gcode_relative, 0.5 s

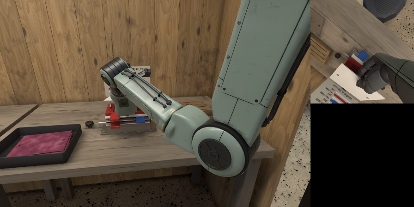R 506 -338 1000, 46 -87 -18, -14 12 -98, 0, tips 22 44 148, 33 61 149, 7 61 149, -16 61 144. Base. Camera 158 280 1261, 32 -87 -37, -94 -35 0

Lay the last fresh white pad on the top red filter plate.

G91 G1 X-0.5 Y0.6 Z-26.5 A-0.8 B-1.3 C3.2 S0.0
M100 (index) 0.7 2.6 1.4
M100 (middle) 0.1 1.3 1.1
M100 (ring) -0.4 -1.9 -1.1
